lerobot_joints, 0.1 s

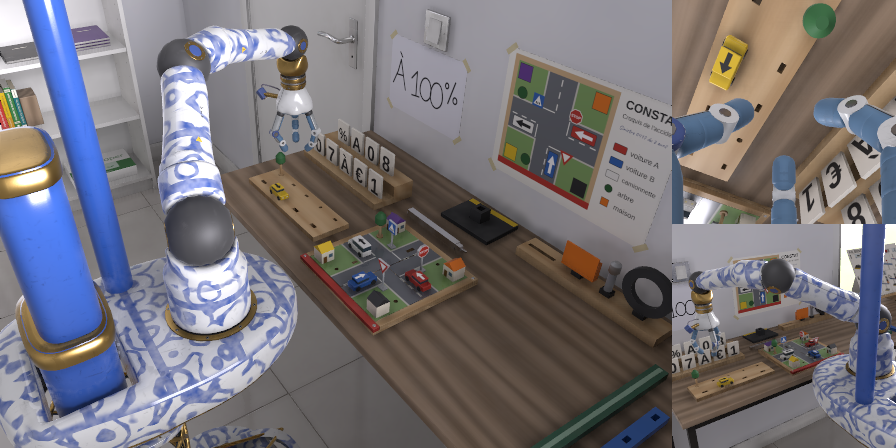R joints -76 58 -61 70 48 78 17, 459 405 137, 0 -1 -100, 100 3 0, 48, tips 0 -32 146, 28 16 146, -28 16 146. Torso joints 486. Base. Camera -178 -778 827, 44 69 -57, 84 -54 0
{"j1.pos": -75.8, "j2.pos": 57.5, "j3.pos": -60.6, "j4.pos": 70.3, "j5.pos": 48.3, "j6.pos": 77.9, "j7.pos": 17.1, "grip.pos": 34, "thumb_x.pos": 0.0, "thumb_y.pos": -31.8, "thumb_z.pos": 146.1, "index_x.pos": 27.6, "index_y.pos": 16.0, "index_z.pos": 146.2, "middle_x.pos": -27.7, "middle_y.pos": 15.9, "middle_z.pos": 146.5, "t1.pos": 486.1, "forward.pos": 0.0, "left.pos": 0.0, "turn_left.pos": 0.0}

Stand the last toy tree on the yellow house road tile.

{"j1.pos": -74.0, "j2.pos": 62.1, "j3.pos": -57.8, "j4.pos": 59.2, "j5.pos": 49.3, "j6.pos": 80.2, "j7.pos": 24.4, "grip.pos": 34, "thumb_x.pos": 0.0, "thumb_y.pos": -31.9, "thumb_z.pos": 146.0, "index_x.pos": 27.6, "index_y.pos": 16.1, "index_z.pos": 146.1, "middle_x.pos": -28.0, "middle_y.pos": 16.4, "middle_z.pos": 146.4, "t1.pos": 486.1, "forward.pos": 0.0, "left.pos": 0.1, "turn_left.pos": 0.0}
